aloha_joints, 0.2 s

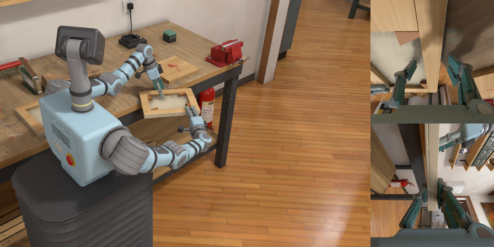R joints 48 -13 26 94 -49 -20, 606 108 10, 50 87 0, 0 0 100, 20. L joints 66 17 46 21 -98 -40, 600 311 26, 29 -18 -94, 51 86 0, 72. Torso joints 278. Camera -447 -918 1005, 57 57 -59, 73 -68 5
[1.148, 0.295, 0.805, 0.370, -1.706, -0.697, 0.60, 0.846, -0.233, 0.449, 1.643, -0.858, -0.344, 0.16, 0.278]

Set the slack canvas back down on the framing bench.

[1.143, 0.297, 0.816, 0.373, -1.714, -0.695, 0.27, 0.839, -0.233, 0.458, 1.651, -0.862, -0.341, 0.01, 0.278]
